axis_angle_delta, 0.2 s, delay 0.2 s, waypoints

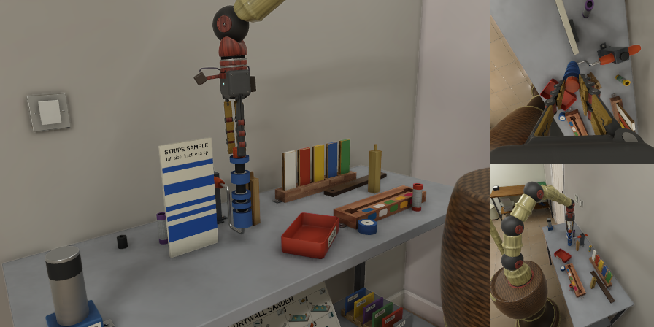R 589 299 244, -2 -1 -100, 90 -43 -1, 30. Camera -116 905 442, 72 -64 -25, -67 -74 -4

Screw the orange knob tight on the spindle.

position: 0.0 0.0 0.0; rotation: 0.00 -0.01 -1.00 10.8; gripper: 1.4
